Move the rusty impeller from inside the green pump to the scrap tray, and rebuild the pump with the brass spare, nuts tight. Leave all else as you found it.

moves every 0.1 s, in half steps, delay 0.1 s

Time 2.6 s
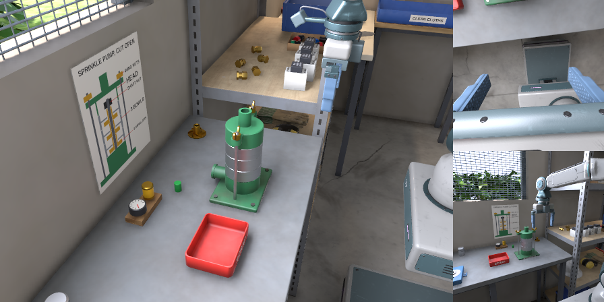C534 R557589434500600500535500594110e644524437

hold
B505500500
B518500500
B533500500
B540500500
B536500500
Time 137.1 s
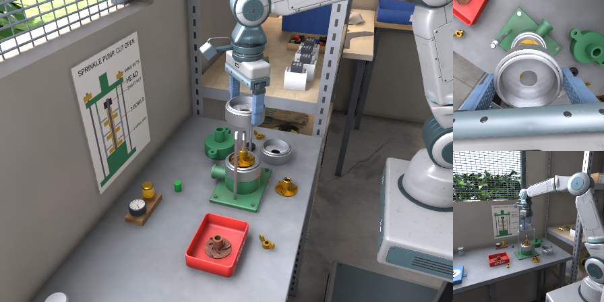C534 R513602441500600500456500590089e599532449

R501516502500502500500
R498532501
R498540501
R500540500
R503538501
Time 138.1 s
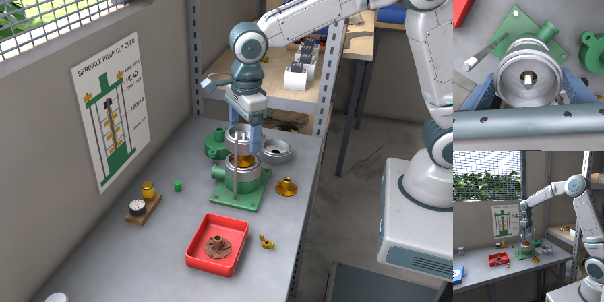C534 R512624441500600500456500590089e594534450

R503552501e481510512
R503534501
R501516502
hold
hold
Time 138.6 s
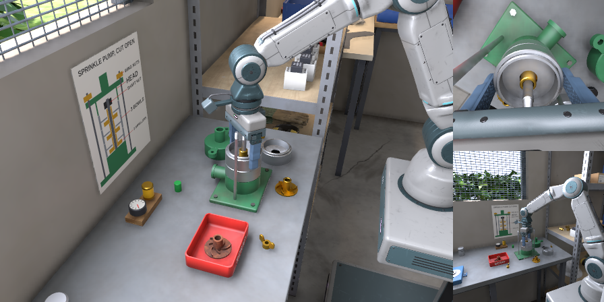C534 R513632441500600500456500590089e591536451

R500504500500500500520
hold
hold
hold
R500486500
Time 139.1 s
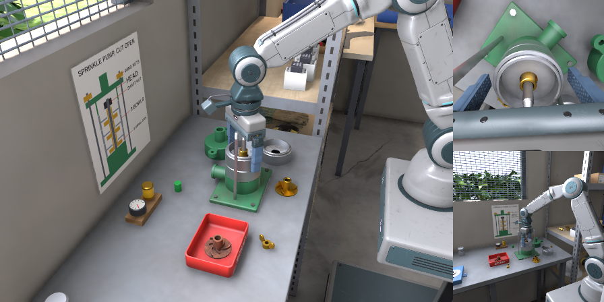C534 R513632441500600500456500590109e591536451

R500464500
R502434499
R502406499
R504388500500500500475
R512382500
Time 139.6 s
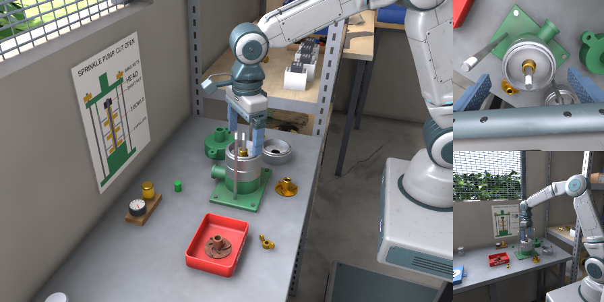C534 R513615441499600500456499590094e597533450

R525398499499498498476
R538428497
R552474496500500500480
R564524493
R570564494500500500490
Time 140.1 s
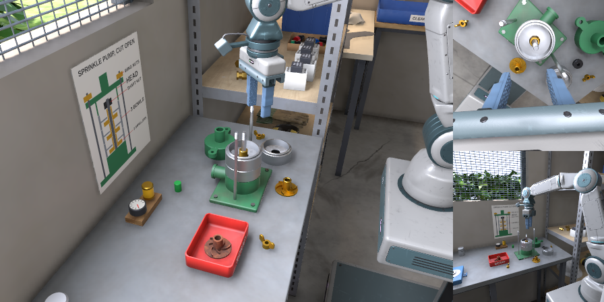C534 R523602440499600500456500590050e610528447

R565588495
R559602496
R552608496
R543604497
R533598496
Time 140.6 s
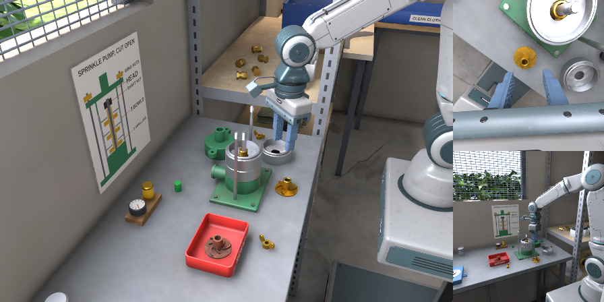C534 R538627439500600500456500590040e615526446

R522584498
R511570498
R503546501
R500522500
hold
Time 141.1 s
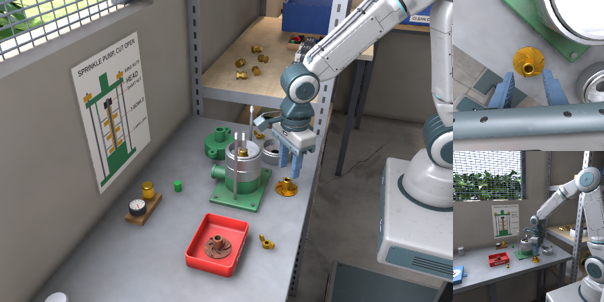C534 R541642438500600500456500590040e609528447

hold
hold
R500512500
R500526500502498499500
R500538500
R498540501
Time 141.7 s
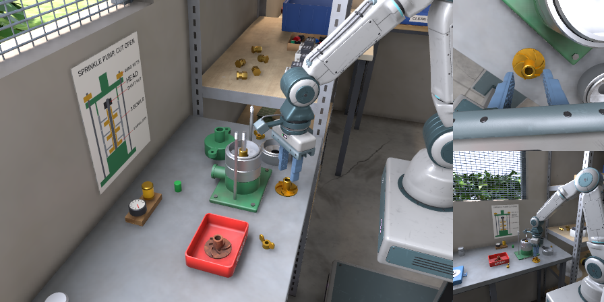C534 R541645438500600500455500589040e606529448

R500536500
R500526500
hold
R501504502
hold
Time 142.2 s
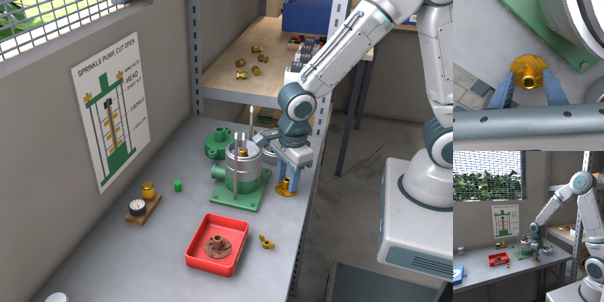C534 R541652438500600501455500589040e602531448

R500500500500500500460
hold
hold
hold
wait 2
R500480500
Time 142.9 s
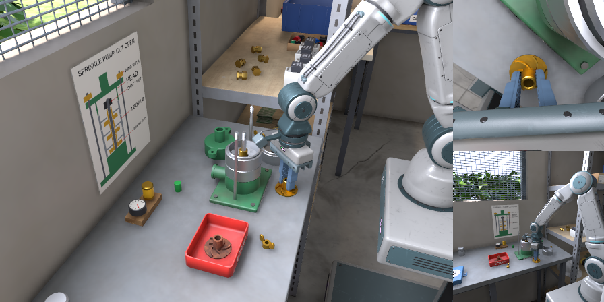C534 R541652438500600501455500589020e602531448

R500456500
R500424500
R498404501
R491392501
R485392502
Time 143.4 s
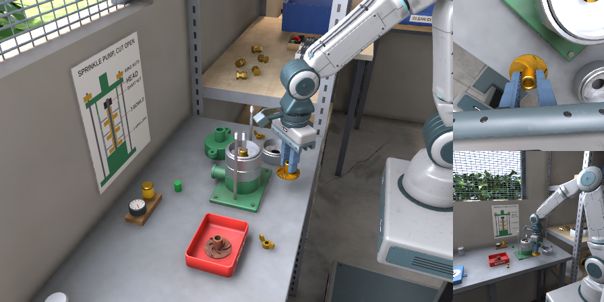C534 R540633438500600501455499589020e614527446

R473394502500502500500
R464398503
R447408505
R433418506
R418436508
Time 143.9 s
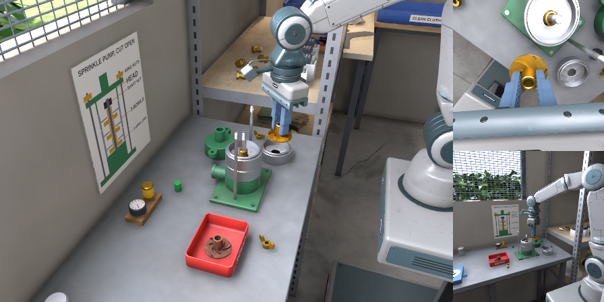C534 R529608439500600501456499590020e613527446

R414452509
R424472507
R442486505
R471496502
R489500502
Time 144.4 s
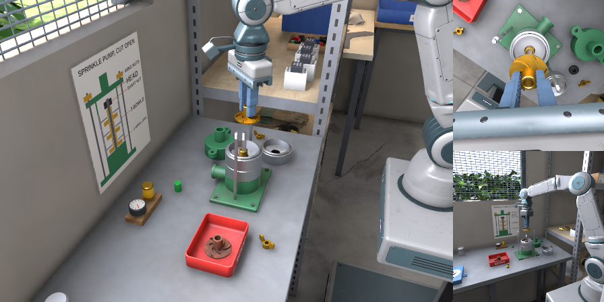C534 R513601441500600501456500590020e599532449

hold
hold
R500498500
R500502500
R500516500
R500532500
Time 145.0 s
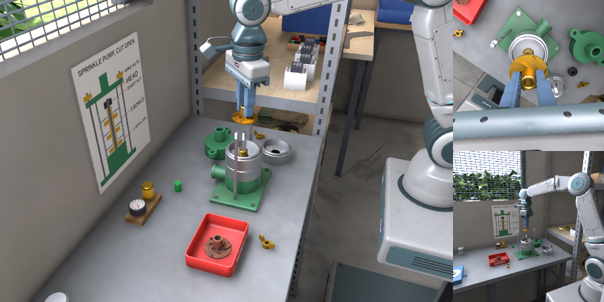C534 R512602441500600501456499590020e599532449

R500540500
R500540500
R500538500498502501500
R500540500
R502548499
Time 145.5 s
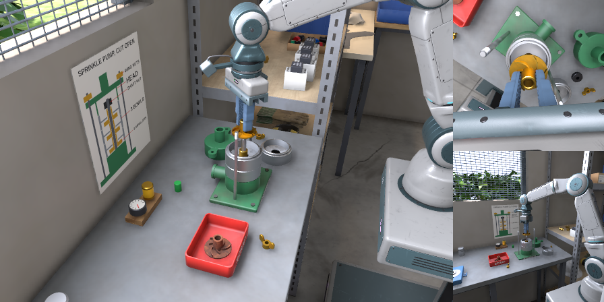C534 R512613441500600500456500590020e597533450

R500554500
R500548500
R500534500
R500516500
R500506500
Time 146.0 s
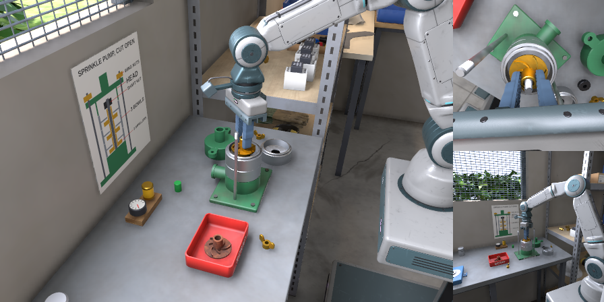C534 R512623441500600500456500590020e595534450

hold
hold
R500502500500500500520
hold
hold
hold
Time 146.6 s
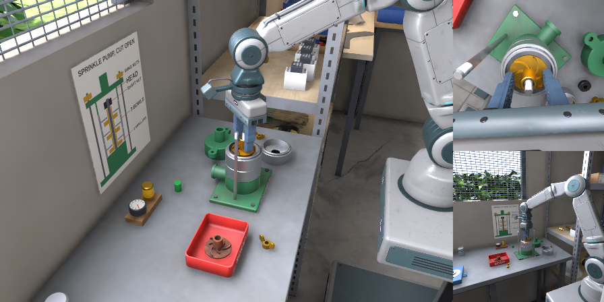C534 R512623441500600500456500590040e594534450

R501488502
R501468502
R501438502
R504412502
R510400513499498498519
R520404525
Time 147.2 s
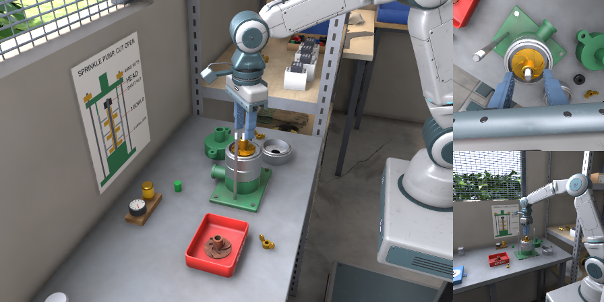C534 R513609441499600500456500590040e599532449

R532432544500500500536
R546472559
R554512572502500499521
R556544576
R552566572500498500511
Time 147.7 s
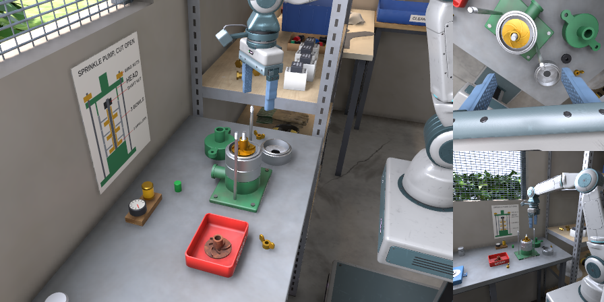C534 R523600455500600500456500590097e611528450

R547578565
R544586560
R540594553
R533598545
R528602537
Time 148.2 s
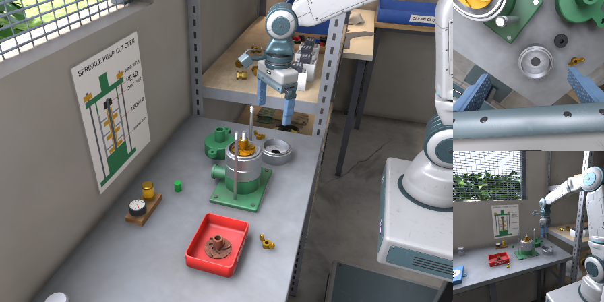C534 R535622470500600500455500589108e612527453

R519594526
R510574513
R502546503
R500520500
hold
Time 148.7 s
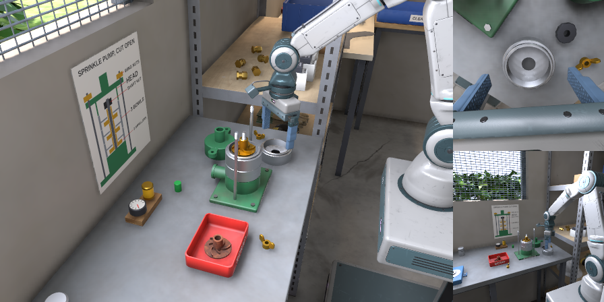C534 R538640474500600500455500589108e607530457

hold
R500514500
R500530500
R500544500
R500548500
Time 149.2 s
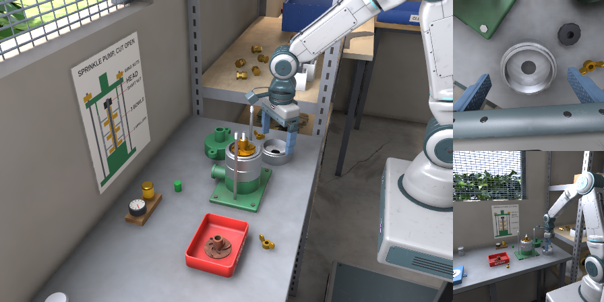C534 R538646474500600500455500589108e604531458

R500542500
R500530500
R500514500
hold
hold
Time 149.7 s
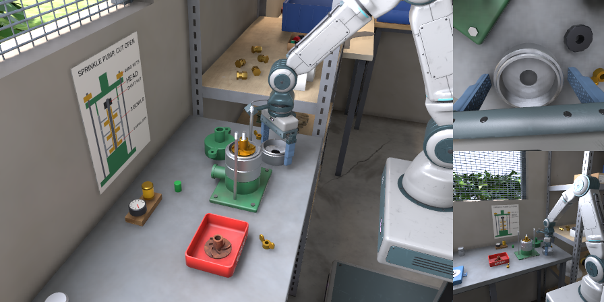C534 R538652474500600500455500589108e600533460

R500500500500500500460
R500500500500500500460
R500500500500500500460
R500498500500500500490
R500498500500500500490
R500498500500500500490
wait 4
R500476500
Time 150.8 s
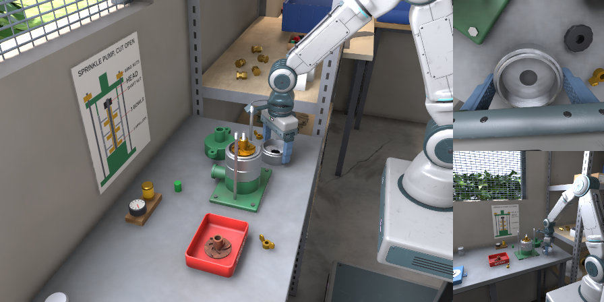C534 R538652474500600500455500589089e600533460

R500448500
R500414500
R500392500
R500380500
R501378497
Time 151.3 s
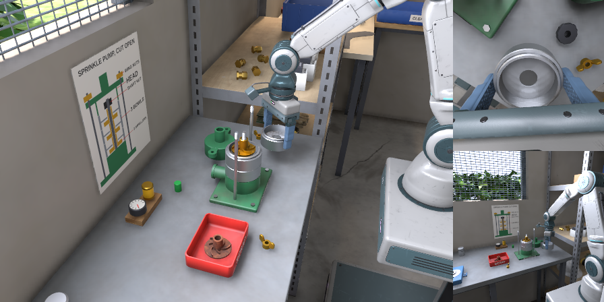C534 R538634474500600500455500589089e611528455

R499380494
R494380490
R484386477
R472392463
R458410444
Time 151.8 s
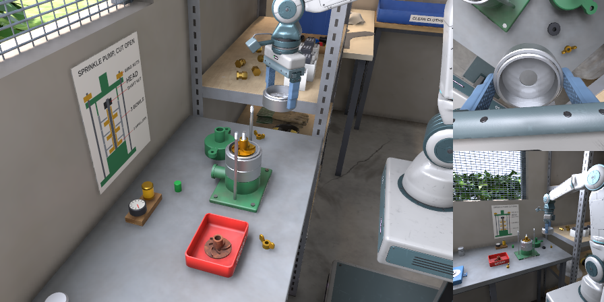C534 R536604471500600500455500589089e619526450

R447428429
R437458417
R431484411500502500500
R430516409
R437538417
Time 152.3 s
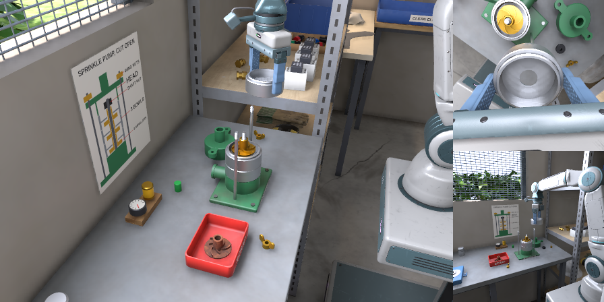C534 R521592452500600501456500590089e606529450

R456550440
R474548466
R490530487
hold
hold
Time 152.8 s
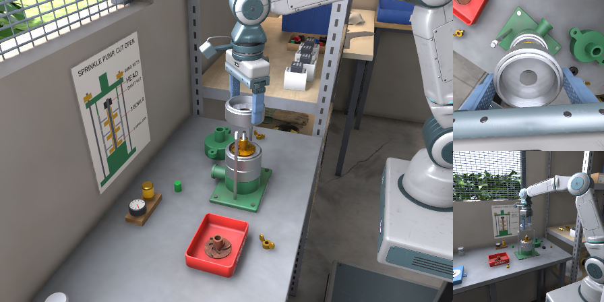C534 R512602441500600500456500590089e599532449

hold
hold
hold
R501516502
R501534502
R501544502
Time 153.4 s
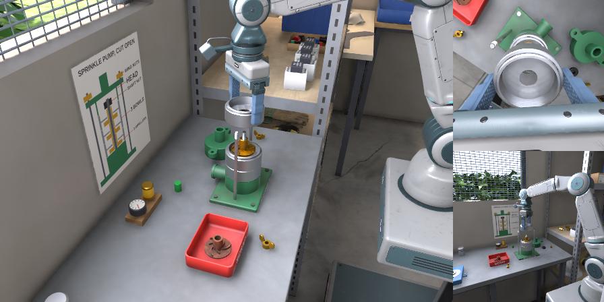C534 R512604441500600500456500590089e599532449

R500540500
R500538500
R500540500
R501550502
R503556501
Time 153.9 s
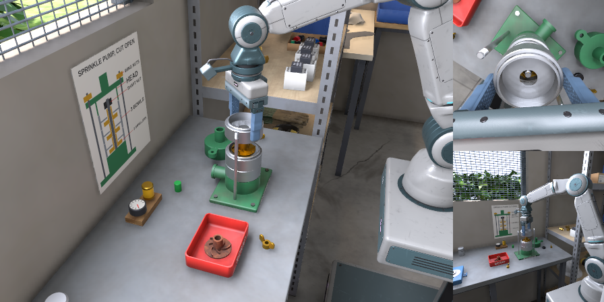C534 R512615441500600500456500590089e596533450

R502550499
R502536499e489506509
R500516500
hold
hold
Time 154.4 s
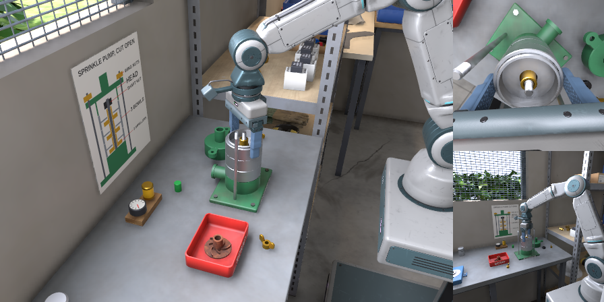C534 R513624441500600500456500590089e594534451

R500502500
R500502500500500500520
hold
hold
R500500500
R500496500
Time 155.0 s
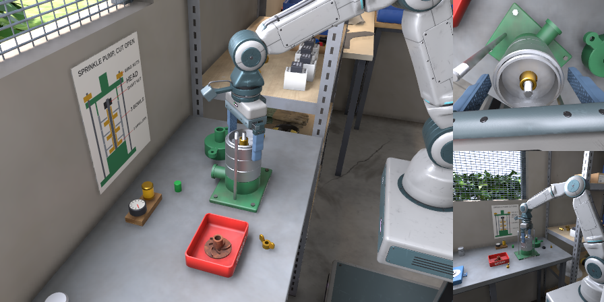C534 R513624441500600500456500590109e594534451

R500480500
R500456500
R502434503
R504422514500500500487
R507418538
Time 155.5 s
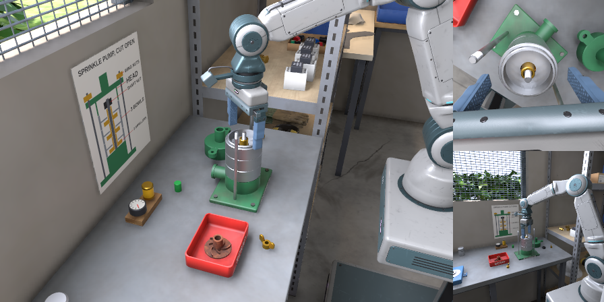C534 R513613442500600500456500590097e598532450

R511420564500498500480
R515434585
R518452597500498500481
R518480604
R519504606500498500488
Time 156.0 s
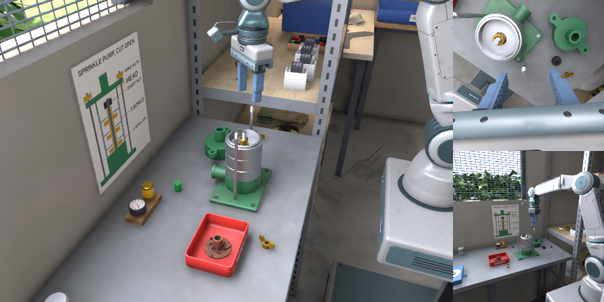C534 R517598463500600500455500589058e604530454

R517538595
R515566580500498500500
R509590560502498499500
R507602545502498499500
R504608526
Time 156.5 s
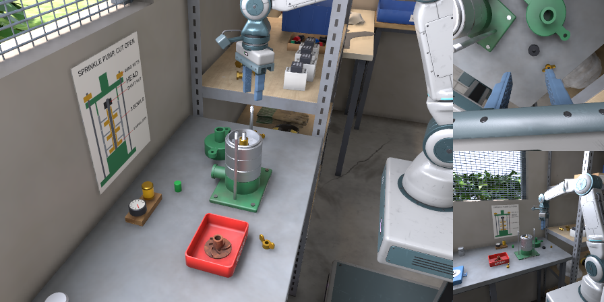C534 R520615481500600500453500588046e601532461

R503610517500498500500
R501610509
R500606504
R500586500
R499562498
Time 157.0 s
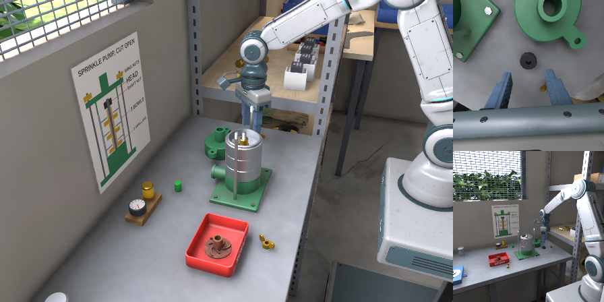C534 R520642484501600500452500588046e593537466

R500532500
hold
hold
hold
R499518498
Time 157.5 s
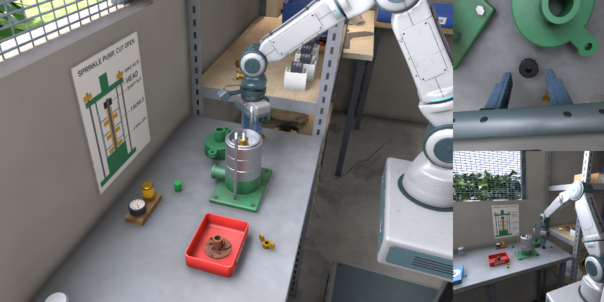C534 R520646484500600500452500588046e591539467

R499536498
R500542500
R498534501
R500520500
hold
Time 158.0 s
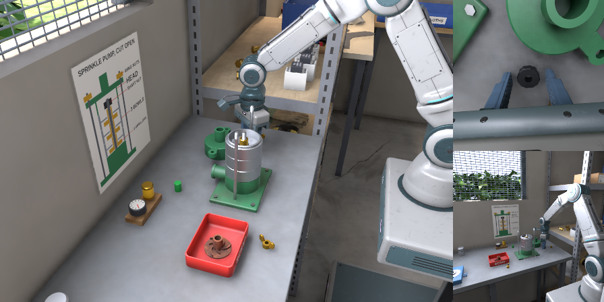C534 R520654483500600500452500588046e588541468

hold
R500500500501500502460
R500500500501500502460
R500500500500500500466
hold
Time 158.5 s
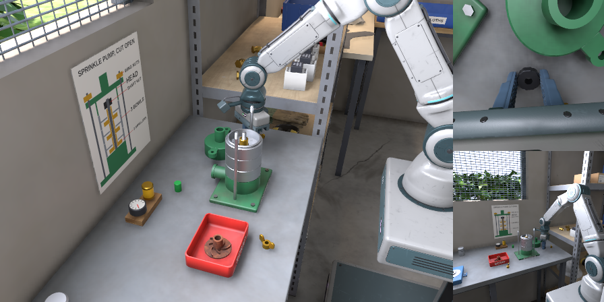C534 R520654483500600500452500588031e588541468

hold
hold
R502478499
R502454499500494500500
R501422497500470500500
R500404496500442500500
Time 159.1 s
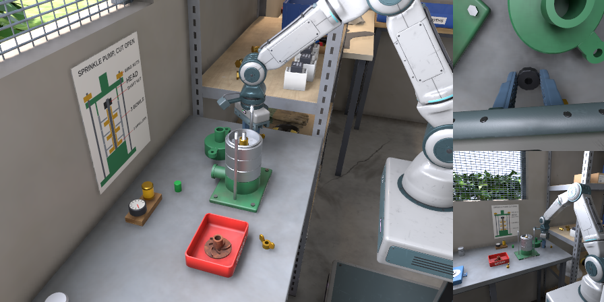C534 R520648483500600500449500586031e592539467

R497392492500418500500
R498392485500406500500
R498396478500400500500
R496400472500400500500
R495406465500398500500
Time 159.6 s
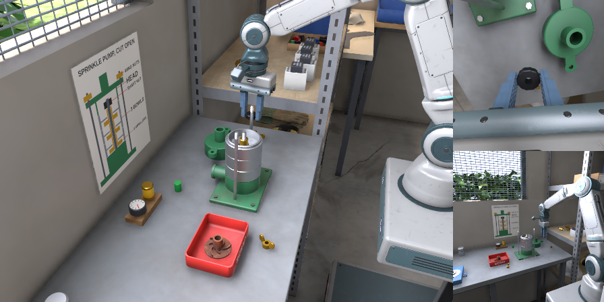C534 R520622480500600500404500528031e602533465

R491414459500398500500
R490420450500398500500
R490426443500398500500
R489436434500398500500
R487444423500398500500
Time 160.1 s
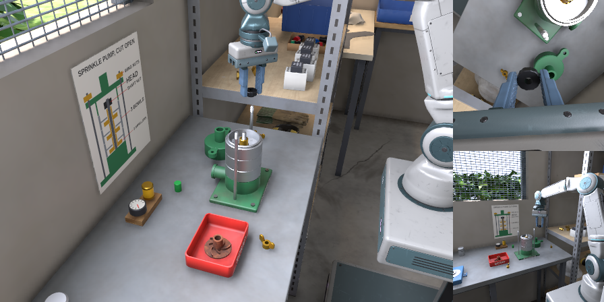C534 R517601468500600500418500442031e604532462

R483460412500400500500
R483480405500402500500
R483510409500410500500
R487534426500422500500
R492548453500440500500
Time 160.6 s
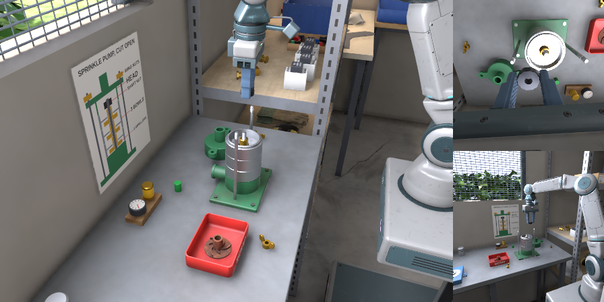C534 R513596445500600501489501401031e599533461

R495546477498458501500
R499528494498478501500
R499510498
R500500500
R500500500500500500500
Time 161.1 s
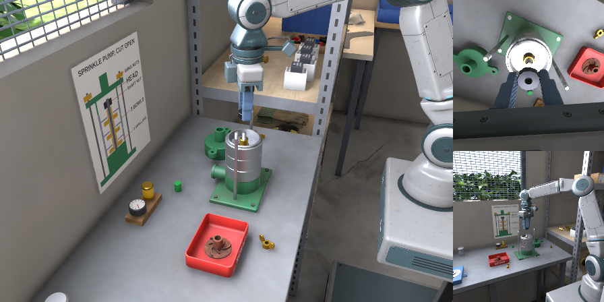C534 R512603441500600500514500401031e597535462

R501502502
R501514502
R502526499
R502534499
R500536500
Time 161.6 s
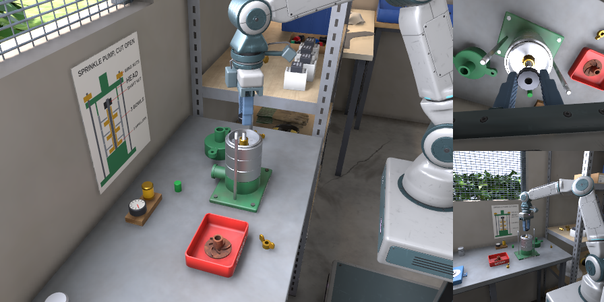C534 R513608441500600500515500401031e597535463

R501534502
R500532500
R500528500
R500522500e492506510
R500512500
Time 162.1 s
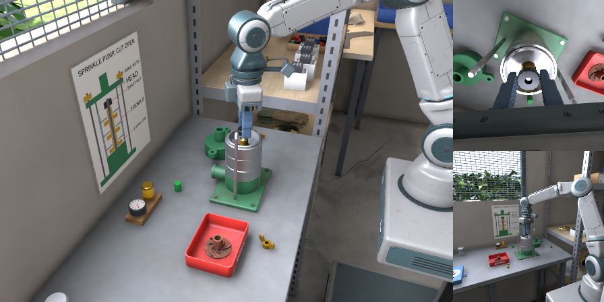C534 R513616441500600500515500401031e595536464

R500504500
hold
hold
R500502500500548500500
R500502500500596500500
R500502500500622500500
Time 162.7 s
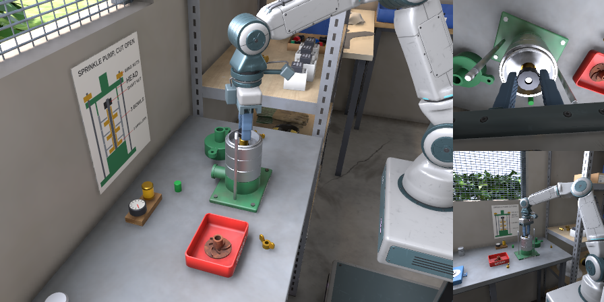C534 R513616441500600500494500400031e595536462

R500502500500622500500
R500502500500622500500
R500502500500624500500
R500502500500624500500
R500504500500624500500
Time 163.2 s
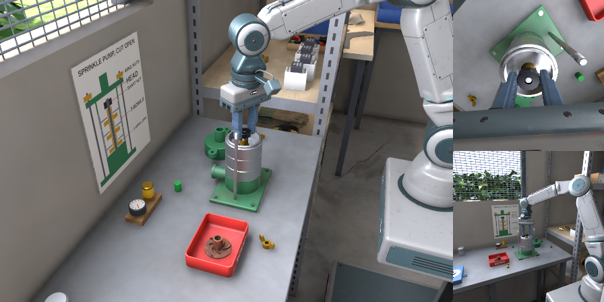C534 R513616441500600501410500457031e596534456

R498504501500624500500
R498504501500624500500
R498504501498622501500
R498504501498622501500
R498504501500624500500
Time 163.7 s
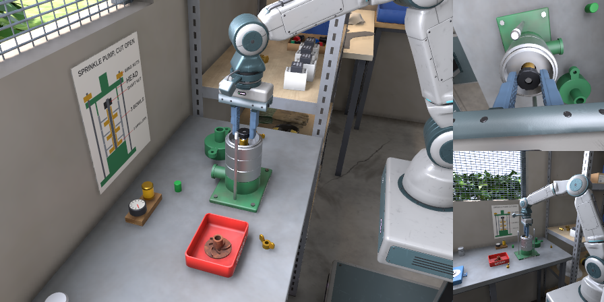C534 R513616441500600500419500559031e596533451

R499504503500624500500
R499504503500622500500
R499504503500622500500
R499504503500624500500
R499504503500624500500
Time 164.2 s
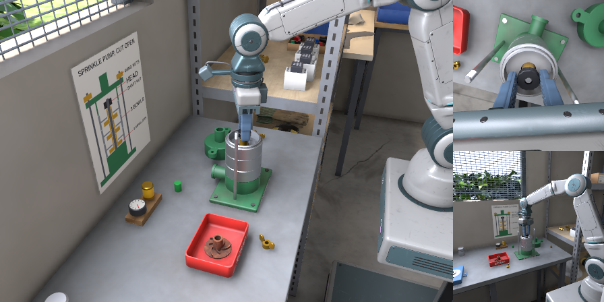C534 R513616441500600501513500599031e596533446

R499504503500624500500
R501504502498624501500
R501504502498622501500
R501504502500622500500
R501504502500624500500
